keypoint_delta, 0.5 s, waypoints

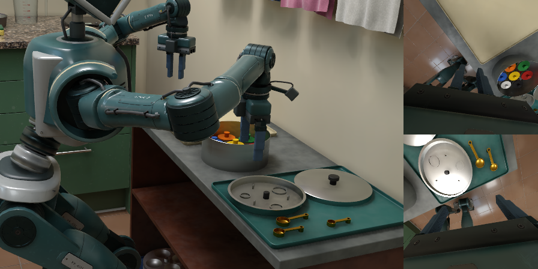R 145 496 1281, 1 100 0, 19 0 -98, 110. L -55 471 1806, 1 100 0, 91 -1 -42, 27. Base. Camera 1441, 2 35 94, 100 -6 0

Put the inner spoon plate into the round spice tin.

R500500500 L501500499499500501499500501 B519433644
